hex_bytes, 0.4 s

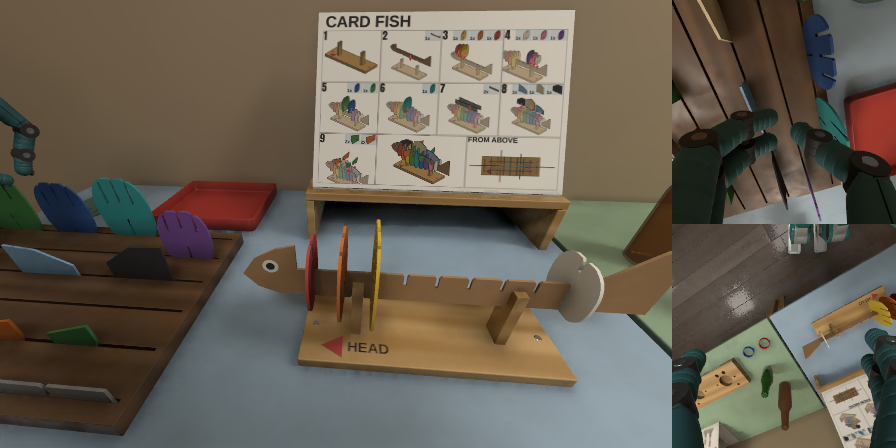R 276 -202 -15, 0 100 0, -85 0 53, 126, tips 0 -75 146, 12 74 147, -12 74 147. L -448 134 354, 4 99 10, 38 -10 92, 10, tips 0 14 145, 12 -13 146, -12 -13 147. Base. Head 32 32. Camera 283, 0 53 85, 100 0 0

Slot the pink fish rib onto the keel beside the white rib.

800800800800800800000800800800800800800800800800CAC6FB8417B58435DAEBE800800800800800800800800800800800800800800
